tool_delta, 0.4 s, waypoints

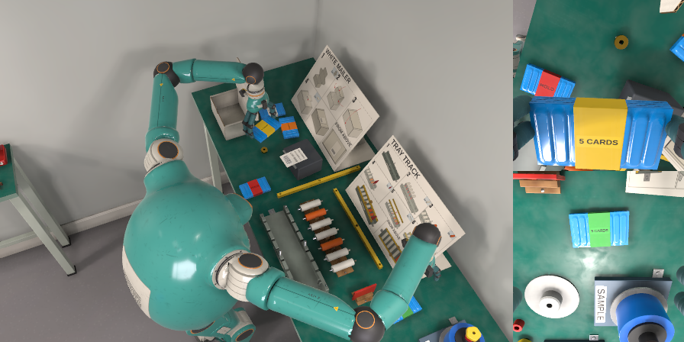R 439 1411 602, 7 99 -14, 90 0 43, 123, tips 0 -71 145, 12 70 147, -12 70 147. L -13 1380 1210, 10 99 -8, 72 -2 70, 103, tips 0 61 146, 12 -59 147, -12 -58 147. Base. Camera 1614, -2 81 59, 100 2 0

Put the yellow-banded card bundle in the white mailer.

R500500500500500500499t500500500i500500500m500500500 L614473506492500444485t500485501i500511501m500515502 B500500500
